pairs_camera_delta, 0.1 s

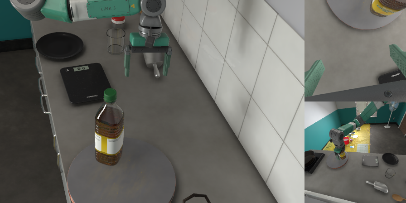R -18 -93 1318, -9 87 49, -97 3 -24, 110. Base. Camera 1094, 8 -74 -67

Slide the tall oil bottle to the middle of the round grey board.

position x=-13 y=+14 z=+11 rotation rx=-9.3 ry=+2.4 rz=+2.2
